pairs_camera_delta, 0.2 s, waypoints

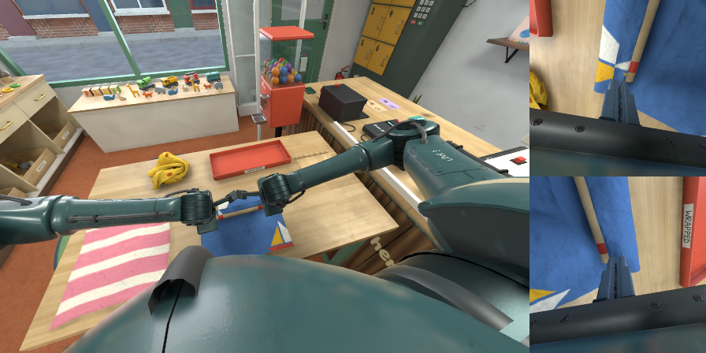R 2 82 614, -13 25 96, -26 -94 21, 1. L -177 123 578, -13 26 96, 25 94 -22, 2. Base. Head -20 48. Camera 1360, 0 -67 -74

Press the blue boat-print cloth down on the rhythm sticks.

R: position x=-3 y=-4 z=-1 rotation rx=-3.5 ry=+0.7 rz=-0.6 grip=-1 | L: position x=+1 y=-5 z=+0 rotation rx=-3.5 ry=+0.8 rz=-0.7 grip=-2 | base forward=+0 left=+0 turn_left=+0.0
